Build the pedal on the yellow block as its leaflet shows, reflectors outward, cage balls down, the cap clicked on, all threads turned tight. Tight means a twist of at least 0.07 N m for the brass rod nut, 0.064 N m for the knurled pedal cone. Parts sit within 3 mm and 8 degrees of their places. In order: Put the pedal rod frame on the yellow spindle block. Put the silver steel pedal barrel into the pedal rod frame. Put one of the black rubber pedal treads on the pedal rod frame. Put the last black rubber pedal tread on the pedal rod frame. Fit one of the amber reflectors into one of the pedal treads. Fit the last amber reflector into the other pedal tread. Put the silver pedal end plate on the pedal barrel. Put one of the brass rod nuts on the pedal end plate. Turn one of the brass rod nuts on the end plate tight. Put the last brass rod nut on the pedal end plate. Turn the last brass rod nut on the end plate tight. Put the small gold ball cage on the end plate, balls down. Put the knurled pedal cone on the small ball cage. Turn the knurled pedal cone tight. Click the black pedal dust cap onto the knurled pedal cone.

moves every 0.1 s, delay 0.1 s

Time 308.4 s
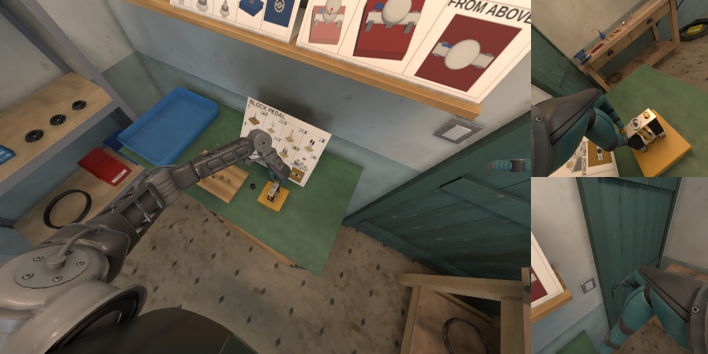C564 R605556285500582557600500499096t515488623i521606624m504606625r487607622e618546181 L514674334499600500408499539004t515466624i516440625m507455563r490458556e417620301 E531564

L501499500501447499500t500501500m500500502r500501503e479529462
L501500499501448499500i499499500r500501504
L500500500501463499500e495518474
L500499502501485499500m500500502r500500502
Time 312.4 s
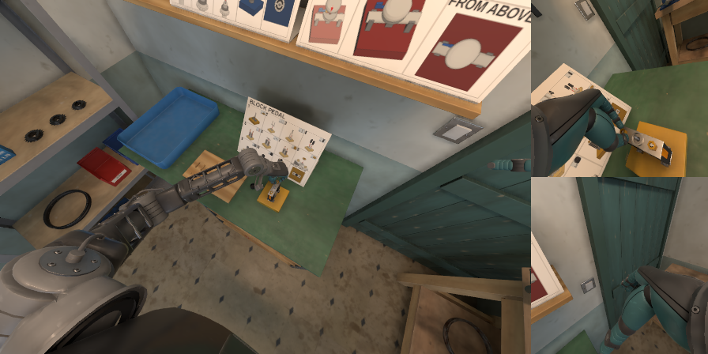C564 R605555285501582557600500499096t515488623i521606624m504606625r487607622e618546181 L514674334500600501405500467003t516467624i516440625m507456565r490459558e410629288 E531564

Lt499495499i500505499m500500507r500501506
L500500500500501500500t500491497i501510497m500499501r500499500
Lt500491497i501509497m500500497r500500497
L500500500500514500500t501491497r500500497
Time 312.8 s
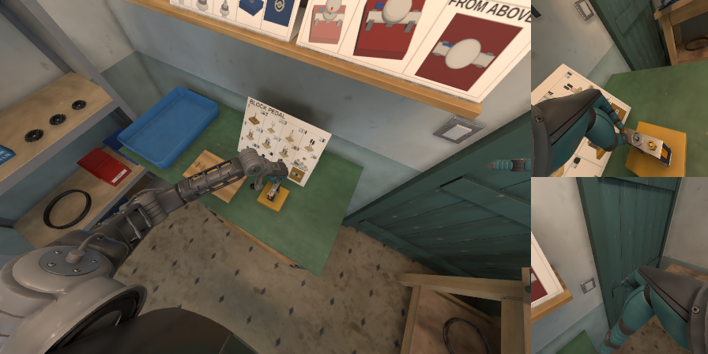C564 R605555285501582557600500499096t515488623i521606624m504606625r487607622e618546181 L514674334500600501405500468000t515465623i516443625m507456571r490459562e410629288 E531564

L500500500499534500500m500500497r500500497
L500500501499546500500m500500497
L500500500500550500500m500500497r500499497
L501500499500552500500m500500497
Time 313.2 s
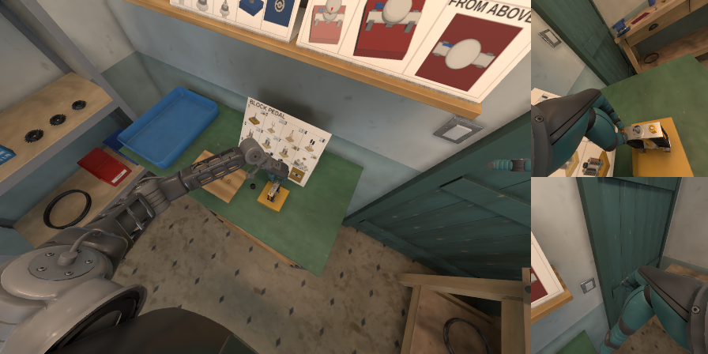C564 R605555285501582557600500499096t515488623i521606624m504606625r487607622e618546181 L514674334500600501404500529000t516464623i516443625m507456567r490459559e415622298 E531564

L500500500500554501500
L500500500500556501500i501508497m500499497r500499498
L500499499499557501500e553477520
L500499500499550501500
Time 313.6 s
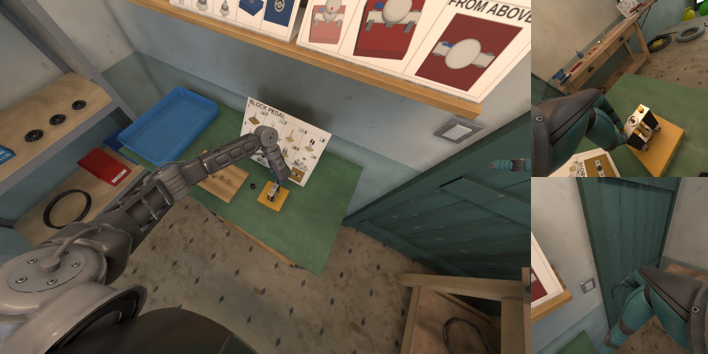C564 R605556285501582557600500499096t515488623i521606624m504606625r487607622e618546182 L514674333501600500457500590000t516464623i516443624m507455563r490458556e435615307 E531564

L500499501500529501500
hold
hold
hold
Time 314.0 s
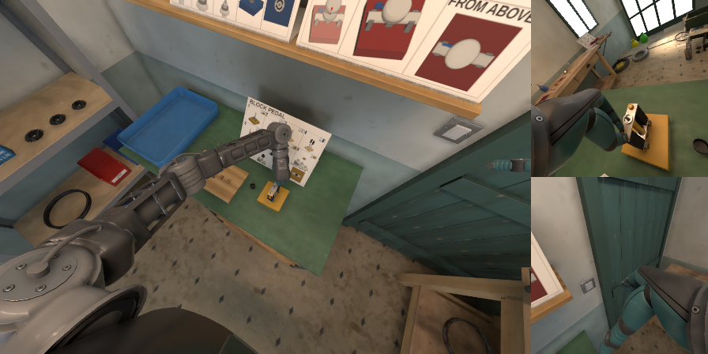C564 R605556285501582557600500499096t515488623i521606624m504606625r487607622e618546181 L514674334500600500481500598000t516464623i516443624m507455563r490458556e442612309 E531564

L500499500500500500500
Lt500494498i501506498r500499500
L500500500t500498499i500502499r500499500
L500500500500495500500t500501500i500499500r500501500
L500500500500476500500r500501500
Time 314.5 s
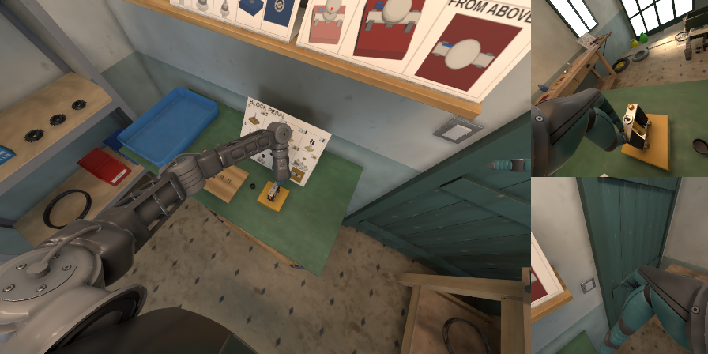C564 R605556285500582557600500499096t515488623i521606624m504606625r487607622e618546181 L514673334500600500481500598001t516465623i516442625m507455563r490457556e442612309 E531564

L499501500500455500500
L498501500500445500500e447516487
L499501500500443499500
L500501501500444499500
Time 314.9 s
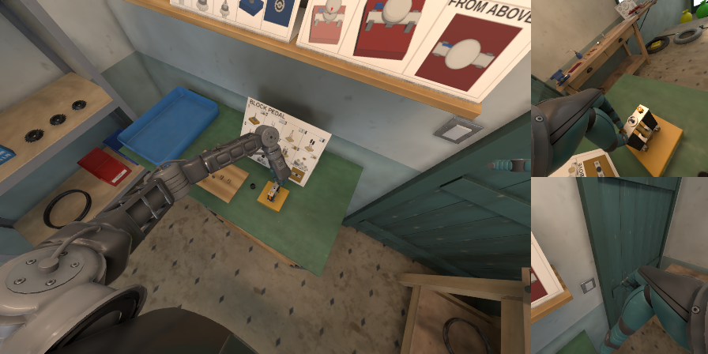C564 R605556285500582557600500499096t515488623i521606624m504606625r487607622e618546181 L514674334499600500431499573003t516466623i516441625m507455563r490458556e427617305 E531564

L500500500500446499500e464519472
L500499499500447499500e479529461
L500500499501448499500
L500500500501463499500
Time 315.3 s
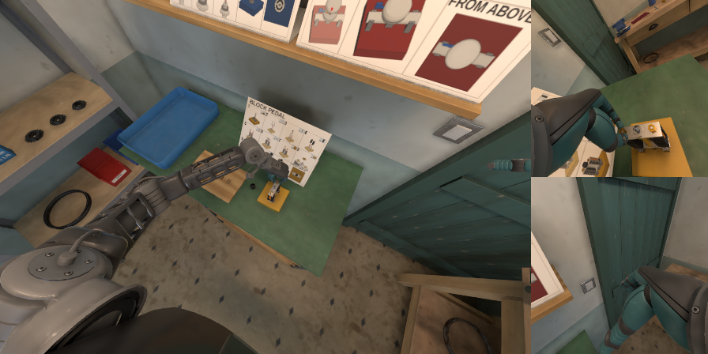C564 R605556285500582557600500499096t515488623i521606624m504606625r487607622e618546181 L514674334499600499400499500003t516466623i516441625m507455563r490458556e412626293 E531564

L500499502501484499500
Li500502499
hold
L500500500t499502501i499498500m500501505r500501505
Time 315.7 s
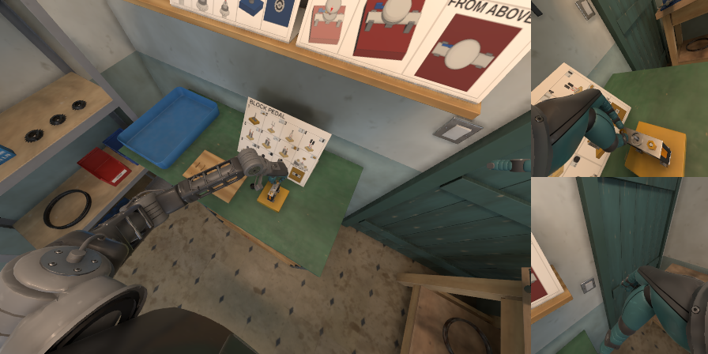C564 R605556285500582557600500499096t515488623i521606624m504606625r487607622e618546181 L514674334500600500406500467003t516466623i516441624m507455563r490458556e410630287 E531564

Lt499498500i500502500m499501511r500502510
L500500500500501500500t500495499i501505499m499501507r500501506
Lt500495499i501505499m499500500r500499500
L500501500500502500500t500495499m500500497r500500497
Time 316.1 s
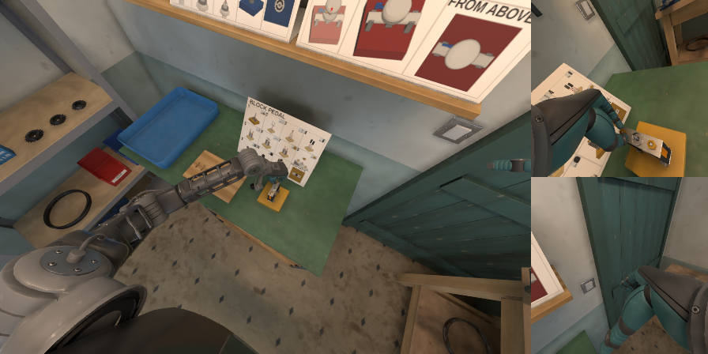C564 R605556285501582557600500499096t515488623i521606624m504606625r487607622e618546181 L514674334500600500405500468002t516466624i516441625m506457571r490459563e410630287 E531564

L500501500500516500500t500497499i500502499m500500497r500500497e502496508
L500501500500535500500m500500498r500499498
L500500500500547501500t500496499i500503499
L500499501500552500500t500495499i501504499m500499498
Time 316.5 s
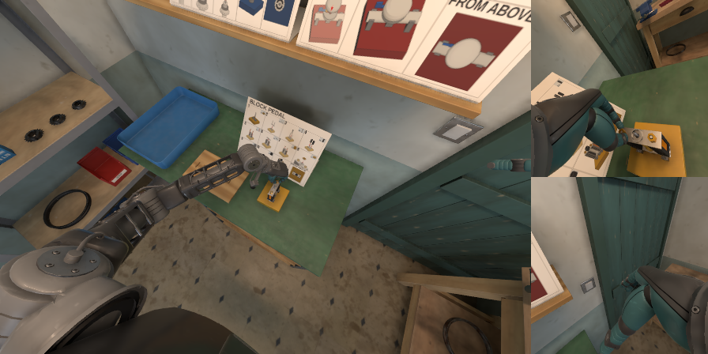C564 R605555285501582557600500499096t515488623i521606624m504606625r487607622e618546182 L514674334500600500400500502001t516465624i516442624m506456567r490458560e413625295 E531564

L501500500499554500500t500494499i501506499m500499498r500500498
L501500499499556500500t500494498i501507498m500500497r500499498
L501499499499557500500t500493497i501508497m500500497r500499498
L501499499500558500500t500492497i501508497r499499498
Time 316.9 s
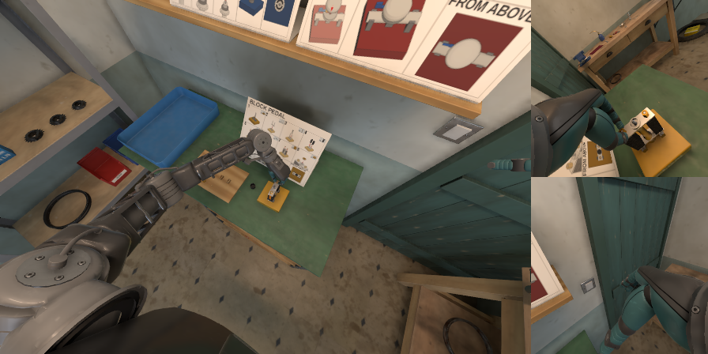C564 R605555285501582557600500499096t515488623i521606624m504606625r487607622e618546181 L514674334500600500433500574000t516464624i516442625m506456565r490457558e431618305 E531564

L500499500500547500500i501508497
L500499500500524501500t500491498
L500499500500507501500
L500499500
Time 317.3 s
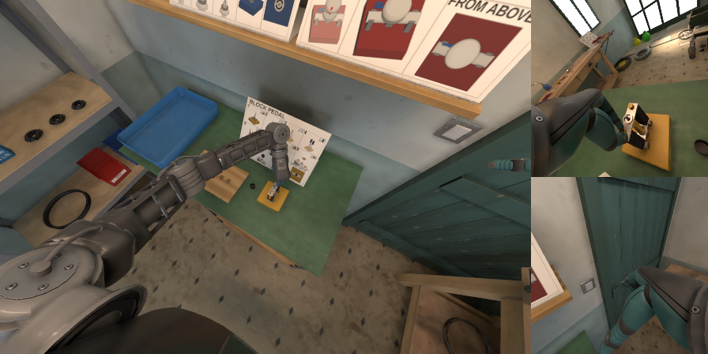C564 R605555285501582557600500499096t515488623i521606624m504606625r487607622e618546182 L514674334501600500480500598000t516464624i516443624m506455563r489457556e442613308 E531564

hold
Lt500495499i501505499
Lt500499500i500501500
L500500500500489500500t500502500i500499500
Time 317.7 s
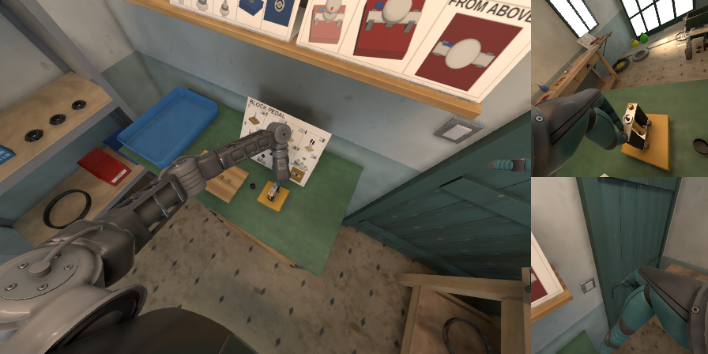C564 R605555285501582557600500499096t515488623i521606624m504606625r487607622e618546181 L514674334501600500481500598000t516464624i516442625m506455563r489457556e442613308 E531564

L500500500500467500500
L499501500500450501500
L499501500500444500500
L499501500500443499500
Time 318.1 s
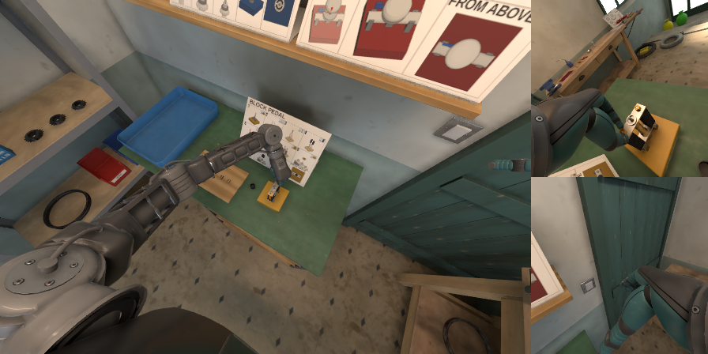C564 R605555285500582557600500499096t515488623i521606624m504606625r487607622e618546181 L514674334499600500433499575004t516467624i516441625m506455563r489457556e426620303 E531564

L499500500500444499500
L499500500500446499500
L500500500500449499500
L500500500500454499500e488516474
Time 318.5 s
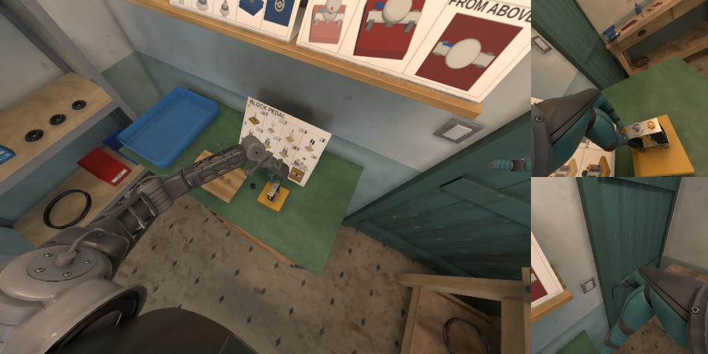C564 R605555285500582557600500499096t515488623i521606624m504606625r487607622e618546181 L514674334499600500401499511003t516466624i516441625m506455563r489457556e413624295 E531564

L500499500501471499500
hold
Li500501499
L500501500500500500500
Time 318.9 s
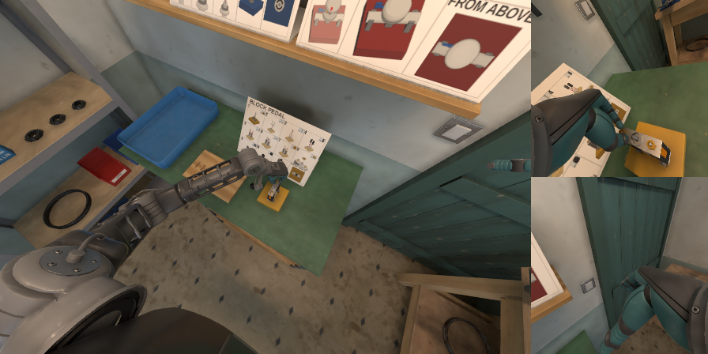C564 R605556285500582557600500499096t515488623i521606624m504606625r487607622e618546181 L514674334500600500406500467004t516467624i516441625m506455563r489457556e410629288 E531564

hold
Lt499499500i499498501m500501511r501503510
Lt499495499i500501500m500501510r501503509
L500500500500501500500t499494498i500503499m500500504r500501504
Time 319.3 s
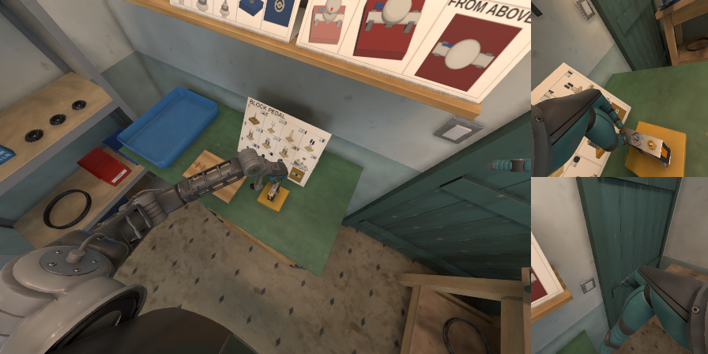C564 R605556285501582557600500499096t515488623i521606624m504606625r487607622e618546181 L514674334500600500406500467003t516466624i516439625m506457569r490459561e410629288 E531564

Lt500496499i501503499m500500497r500499498
L501500500500504500500r500500497
L501500500500522500500i500501500m500500497r500499497
L500500500500540500500
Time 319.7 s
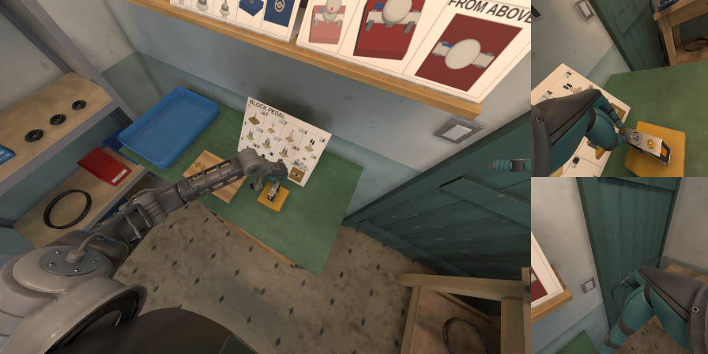C564 R605556285501582557600500499096t515488623i521606624m504606625r487607622e618546182 L514674334500600500403500474001t516465624i516441624m506457569r490459561e410627291 E531564

L499499503500548500500t500496499i500502500
L501499502500551500500t499495499i500503499m500499499r500500499
L502499500500553500500t499494498i501505498m500499498r500500498
L501499500499556500500t499494498i501506498m500500497r500499497
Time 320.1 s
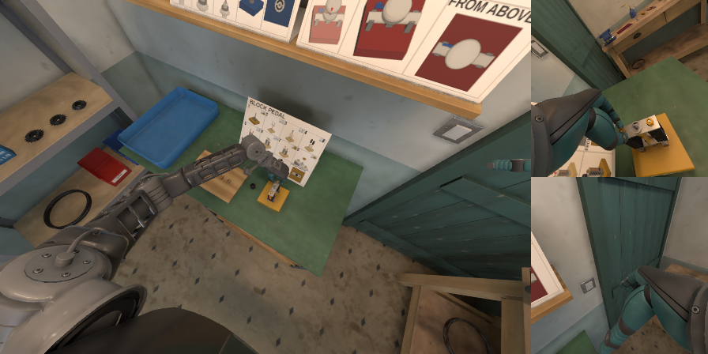C564 R605556285501582557600500499096t515488623i521606624m504606625r487607622e618546181 L514674334500600501410499544000t516464624i516441624m506456567r490458559e421621301 E531564

L501499500499557500500t499493498i501507498m500500497
L501499499500557500500t500492498e552476519
L500498499500543501500i501508497
L500498500499520501500t500490497m500499499r500500499
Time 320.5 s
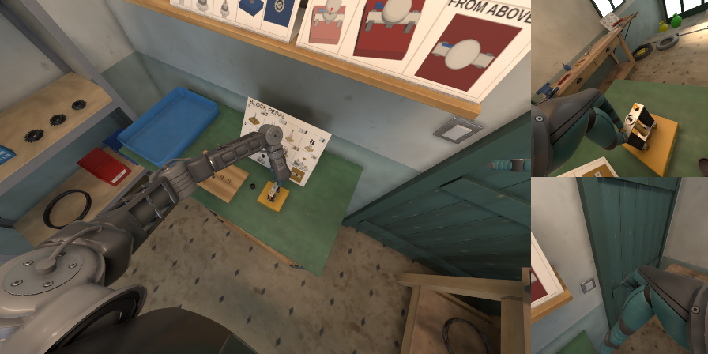C564 R605556285501582557600500499096t515488623i521606624m504606625r487607622e618546181 L514674334501600500464500593000t516464624i516442624m507456564r490457557e437614308 E531564

Li501509497
Li501508498
Lt499491497
hold
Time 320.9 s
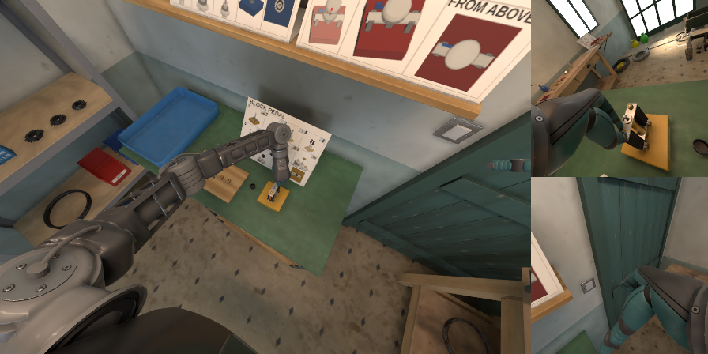C564 R605556285501582557600500499096t515488623i521606624m504606625r487607622e618546181 L514674333501600499481501598000t516463624i516442624m507455563r490457556e442612309 E531564

Lt499493498i501507498
Lt500498499i500502499
L500500500500494500500t501501500i500499500
L500500500501474500500t501502500i500498500
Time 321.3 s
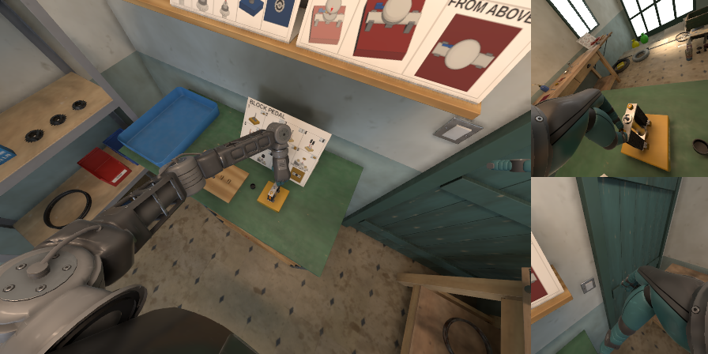C564 R605556285501582557600500499096t515488623i521606624m504606625r487607622e618546181 L514674333500600499480501598001t516464624i516441625m507455563r490457556e441612309 E531564

L500501500501454500500t500501500
L499501500500445500500
L499501500499443499500i500501500e448514483
L499500500500444499500
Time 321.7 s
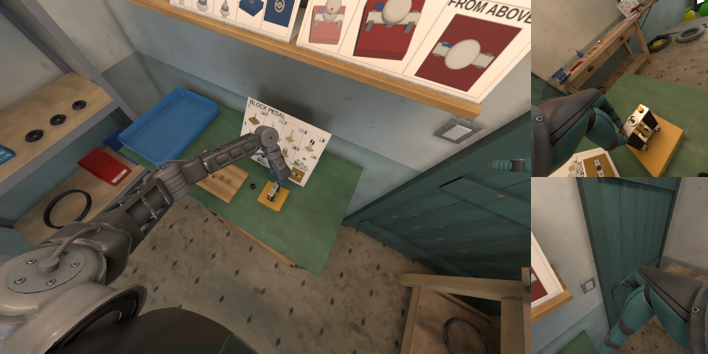C564 R605556285500582557600500499096t515488623i521606624m504606625r487607622e618546181 L514674334499600500423499564004t516466624i516439625m507455563r490457556e421619303 E531564

L500500499500446499500e465519472
L501500499500448499500e480530461
L500500500500450499500
L500499501501465499500
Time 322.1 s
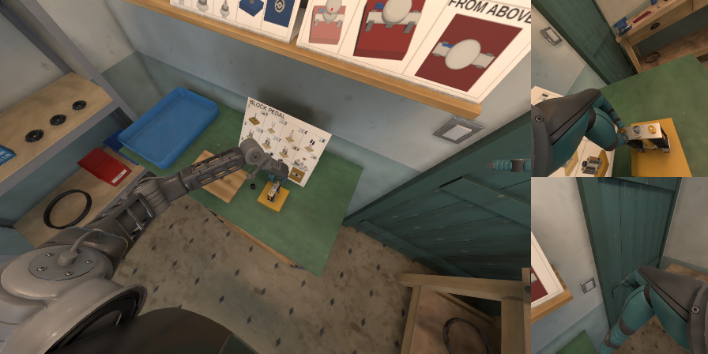C564 R605556285500582557600500499096t515488623i521606624m504606625r487607622e618546181 L514674334499600499400499499004t516466624i516440625m507455563r490457556e412626293 E531564

L500499502501485499500
L500500501
hold
L500500500501500501500t499501500m500501506r500502505
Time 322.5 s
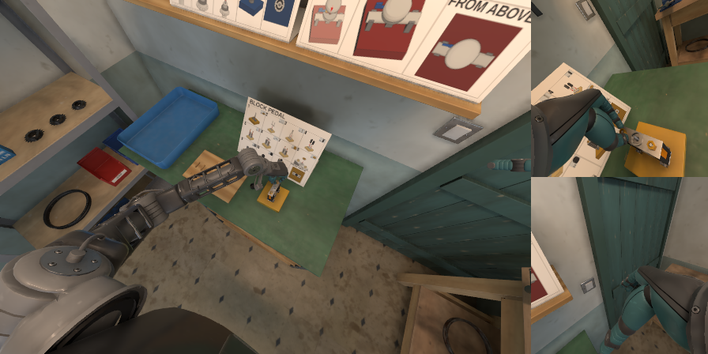C564 R605556285500582557600500499096t515488623i521606624m504606625r487607622e618546181 L514674334500600500406500467004t516466624i516440625m507455563r490457556e410630288 E531564

Lt499497499i500502499m500502511r500503510
L500500500500501500500t500493498i501506498m500501508r500502507
Lt500489497i501510497m499500500r500499500
L500500500500501500500m500500497r500500497
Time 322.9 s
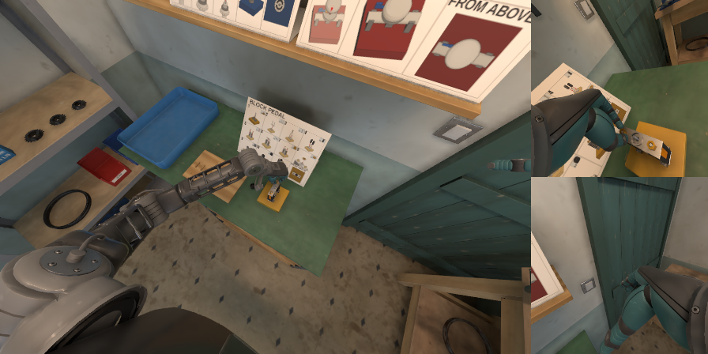C564 R605556285501582557600500499096t515488623i521606624m504606625r487607622e618546181 L514674334500600500405500468001t516465624i516441624m507456572r490460564e410629288 E531564

L500501500500515500500m500500497r500500497e502495508
L500501500500535500500m500500497r500499497
L499501501500548500500m500500497r500499497
L500500500500552500500t501490497m500500497r500499497e527486525
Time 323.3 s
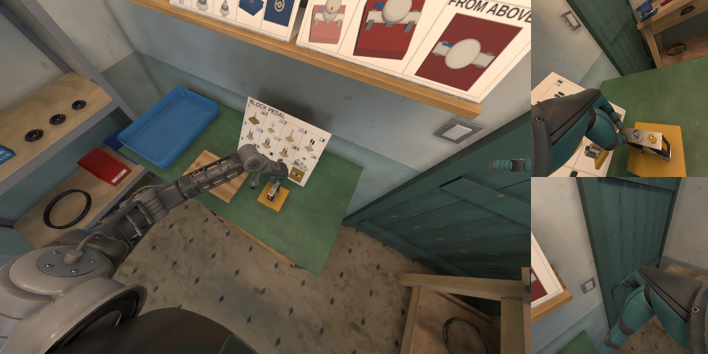C564 R605556285501582557600500499096t515488623i521606624m504606625r487607622e618546181 L514674334500600501400500502001t515465624i516442625m506456567r490459559e413625295 E531564

L500500500499554501500
L501500499499556501500t501491497m500500497r500499498
L501500500500557500500
L500500499500558500500
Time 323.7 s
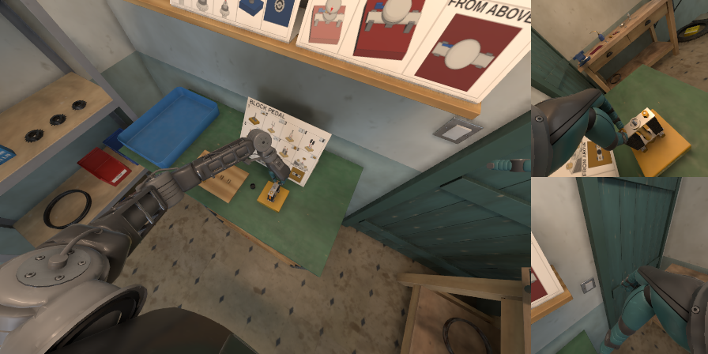C564 R605556285501582557600500499096t515488623i521606624m504606625r487607622e618546181 L514674334500600500433500574000t516464624i516442625m507456564r490458556e431618304 E531564

L500499499499547501500t499491497m500499499r500499500
L500499500499524501500
L500500500500507501500
hold
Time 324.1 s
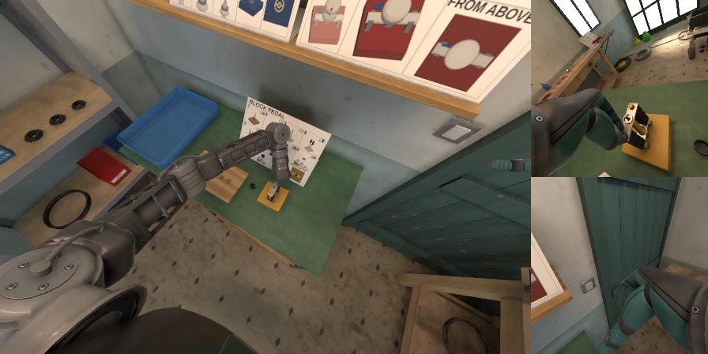C564 R605556285501582557600500499096t515488623i521606624m504606625r487607622e618546181 L514674334501600499480501598000t517464623i516442625m507455563r490457556e442614307 E531564

hold
Lt500495499i501505499
L500500500500496500500t500499500i500501500
L500500500500476500500t500502500i500498500
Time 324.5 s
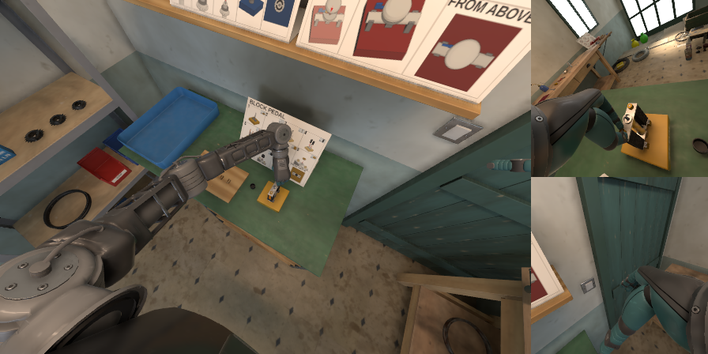C564 R605556285501582557600500499096t515488623i521606624m504606625r487607622e618546181 L514674334500600500480500598001t516464624i516442625m507455563r490457556e442614307 E531564

L499501500500455500500
L498501500500445500500
L500500500500443499500
L500500500500444499500i500501500
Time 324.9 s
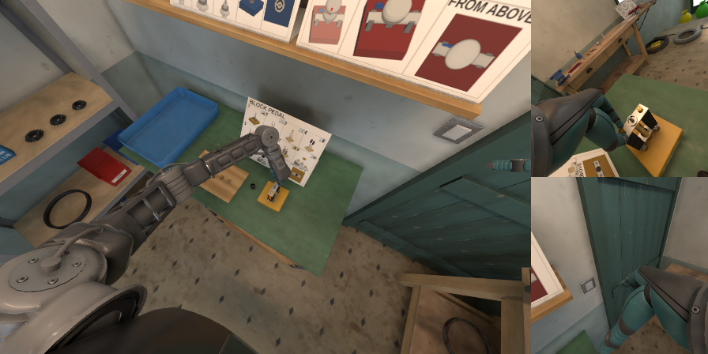C564 R605556285500582557600500499096t515488623i521606624m504606625r487607622e618546181 L514674334499600500432499573004t516466624i516439625m507455563r490457556e429620303 E531564

L499500500500446499500
L500500500500448499500t500501500m500500502r500501502
L501500500501450499500
L501499500501463499500
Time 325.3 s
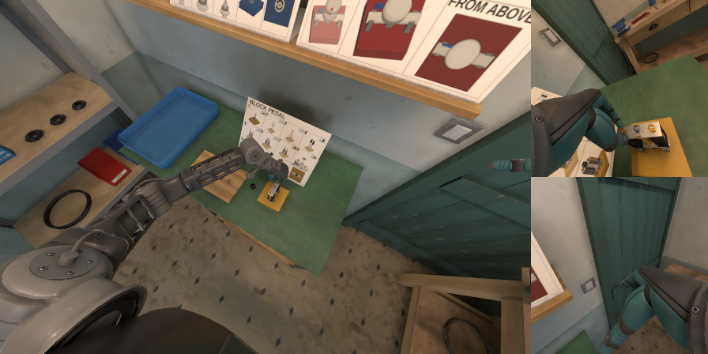C564 R605556285500582557600500499096t515488623i521606624m504606625r487607622e618546181 L514674334499600499400499500004t516466624i516440625m507455563r490457556e412626293 E531564

L500499499501483499500
L500500501m500501501
Li500499500m500500502r500501502
Lm500500502r500501503
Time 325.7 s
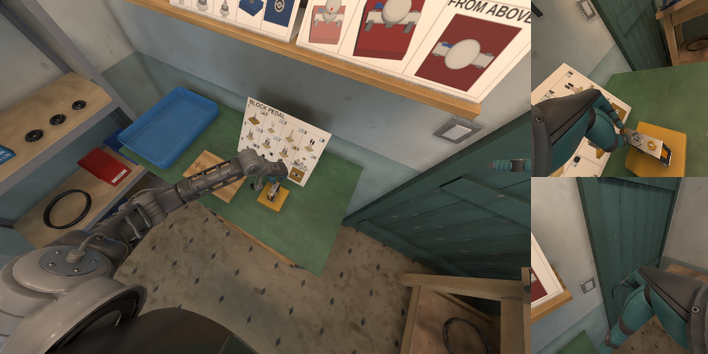C564 R605556285500582557600500499096t515488623i521606624m504606625r487607622e618546181 L514674334500600500406500467004t516467624i516440625m507455565r490458558e410629288 E531564

Lm500500502
Lt499500501i500501500m499501508r500501506
Lt499498500i500504499
L500500499500501500500t500493498i501508498m500500502r500500501
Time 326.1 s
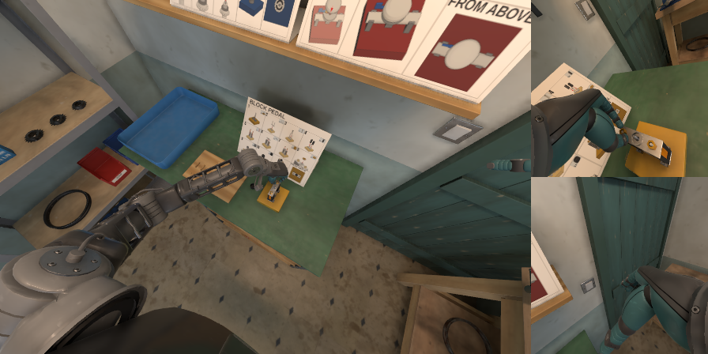C564 R605556285501582557600500499096t515488623i521606624m504606625r487607622e618546181 L514674334500600501406500467004t516467624i516439625m506457571r490459564e410629288 E531564

Lt500489497i501510497m500500497r500500497
L500500500500506501500t501490497
L500501500500523501500i501509497m500500497r500500497
L500500501499541500500m500500497r500500497
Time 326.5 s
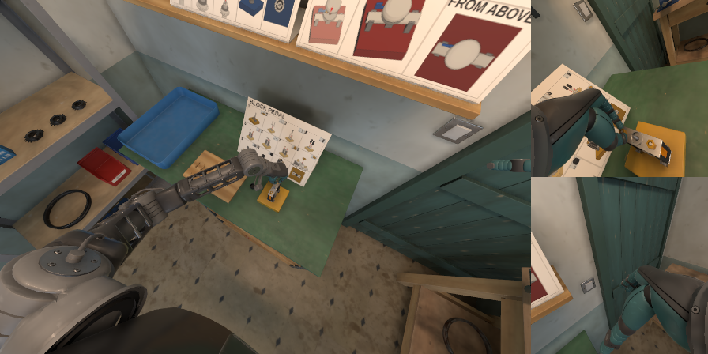C564 R605556285501582557600500499096t515488623i521606624m504606625r487607622e618546181 L514674334499600501403499476000t515464623i516442625m506457570r490460562e410627291 E531564

L499500501499549500500m500500497
L500500500500551500500m500500497r500499497
L501500500500553500500
L500500500499556500500m500500497r500499498
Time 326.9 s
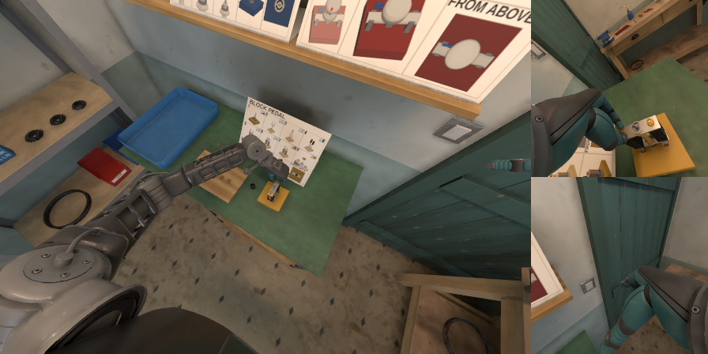C564 R605556285501582557600500499096t515488623i521606624m504606625r487607622e618546181 L514674334500600501411499546000t515464624i516442625m506456566r490459558e421620302 E531564

L500500500499557500500
L500500499500556501500m500499498r500499498e552476519
L500499500500540501500
L500499501500518501500
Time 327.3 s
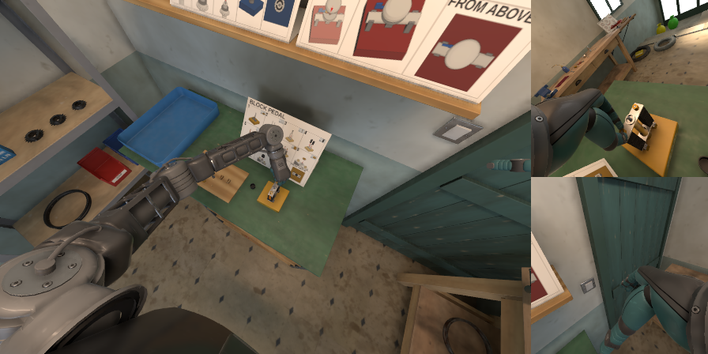C564 R605556285501582557600500499096t515488623i521606624m504606625r487607622e618546181 L514674333501600500473500596000t515464624i516442625m506456563r490458556e441612309 E531564

hold
hold
hold
L500500500500499501500t500496499i501505499
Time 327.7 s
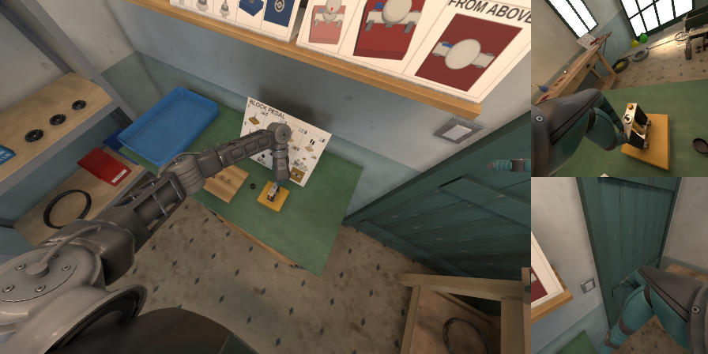C564 R605556285501582557600500499096t515488623i521606624m504606625r487607622e618546181 L514674334501600500481500598001t515464624i516442625m506455563r490457555e442611309 E531564

L500500500500495501500t500499500i500500501
L500500500500476500500t500502500i500499500
L499501499500455500500i500499499
L498501499500445500500
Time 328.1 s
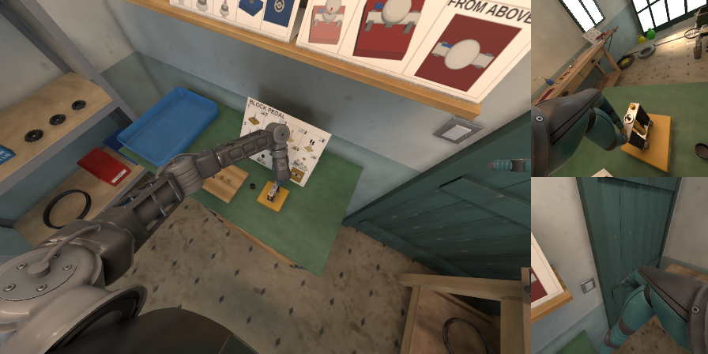C564 R605555285501582557600500499096t515488623i521606624m504606625r487607622e618546181 L514674334500600500466500594002t515465624i516441625m506455563r490457555e438613308 E531564

L499500500500443499500
L499500501500444499500
L500500500500446499500e463517473
L501500499501448499500e478527463
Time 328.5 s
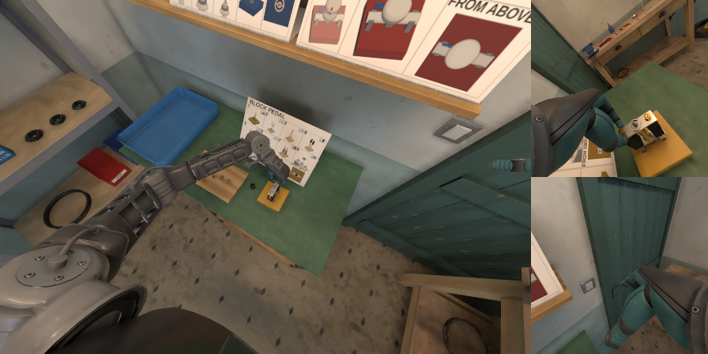C564 R605556285500582557600500499096t515488623i521606624m504606625r487607622e618546181 L514674334499600500404499529004t515466624i516440625m506455563r490457555e414622298 E531564

L501500499501450499500e488528462
L500499500501463499500m500500502r500501502
L500498501501482499500
hold
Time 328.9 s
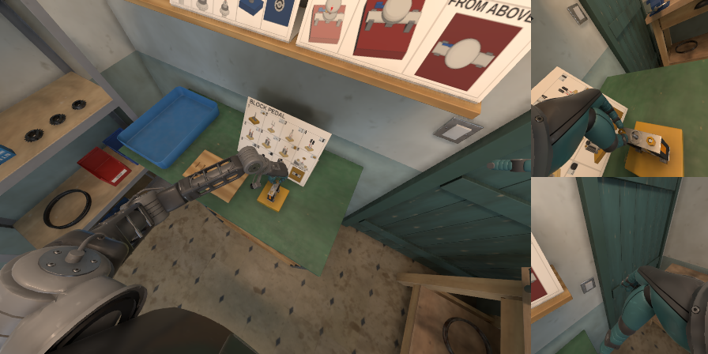C564 R605556285500582557600500499096t515488623i521606624m504606625r487607622e618546181 L514674334500600500405500468004t515467624i516440624m506455564r490458556e411630287 E531564

hold
Lt500501501i499497501m500501503r500500502
L500501500500501500500t500498501i500501501m500501509r500501509
hold
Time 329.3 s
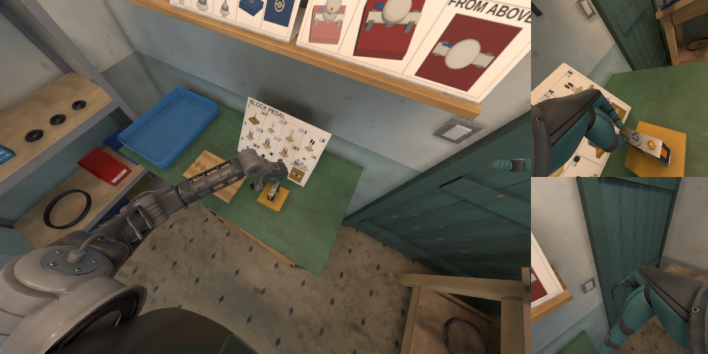C564 R605556285501582557600500499096t515488623i521606624m504606625r487607622e618546181 L514674334500600500406500467004t515467624i516439625m506456566r490458558e411630287 E531564

Lt500496499i500504499r500501505
L500500500500504500500t501492497i501507497m500500499r500500499
L500500500500522500500t501490497i501509497m500500497r500500497
L500500501500540500500t501490497m500500497r500500497
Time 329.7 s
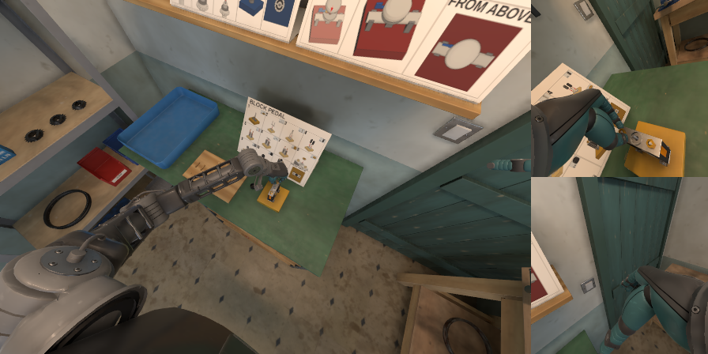C564 R605556285501582557600500499096t515488623i521606624m504606625r487607622e618546182 L514674334500600500403500474000t515465624i516442624m507456573r490460564e410628290 E531564

L500499501500549500500m500500497r500500497e518484526
L500499500500553500500t500490497i501509497m500500497r500500497
L501500499499555500500m500500497r500500497
L501499500499556501500m500500497r500499497
